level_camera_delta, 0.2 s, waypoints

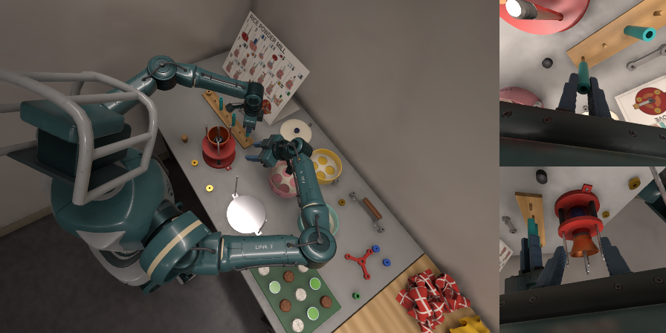R 87 833 459, -63 71 33, -46 0 -89, 52. L 81 899 604, 1 100 1, 16 -1 99, 16. Base. Camera 1020, 8 90 43, 100 -9 0

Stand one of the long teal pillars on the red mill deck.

R500500500501500500500 L492406496500491501484 B500500500
